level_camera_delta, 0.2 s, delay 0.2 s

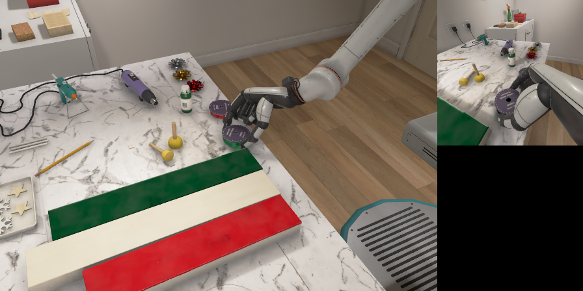R 52 680 822, -52 78 -35, -56 0 83, 45, tips 21 20 176, 21 111 178, 9 62 97, -14 58 87, -31 57 78. Camera 702, 0 66 75, 100 0 0

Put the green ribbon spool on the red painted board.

R500476498500500500485t500504500i500496500m500500500r500500500l501500500
